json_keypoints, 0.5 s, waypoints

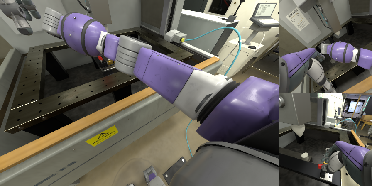R 693 -113 1105, 45 -2 -89, -4 -100 0, 9, tips 14 35 124, 24 57 125, 9 61 126, -10 43 56. L 420 20 1324, 0 0 -100, -100 0 0, 96, tips 15 12 123, 21 -106 124, 4 -106 125, -13 -107 122. Camera 127 -41 1366, 55 -34 -76, -53 -85 0
{"right": {"points": [639.4, -110.6, 1212.4, 693.8, -98.7, 1105.2, 692.6, -127.3, 1105.2], "thumb": [13.5, 35.4, 124.1], "index": [24.4, 56.9, 125.1], "middle": [9.1, 61.0, 125.8], "ring": [-9.9, 43.0, 56.0]}, "left": {"points": [420.3, 20.5, 1444.3, 362.3, 20.2, 1324.3, 478.3, 20.3, 1324.3], "thumb": [15.0, 12.0, 123.1], "index": [21.1, -105.6, 124.2], "middle": [4.0, -106.2, 125.3], "ring": [-12.6, -106.9, 121.5]}}

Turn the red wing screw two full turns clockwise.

{"right": {"points": [659.9, -144.6, 1223.5, 680.9, -100.2, 1112.1, 707.6, -130.8, 1112.4], "thumb": [14.5, 29.0, 124.2], "index": [24.4, 64.5, 125.1], "middle": [7.5, 65.5, 124.9], "ring": [-9.8, 40.8, 63.9]}, "left": {"points": [419.9, 20.6, 1444.2, 361.8, 20.4, 1324.3, 477.8, 20.5, 1324.2]}}
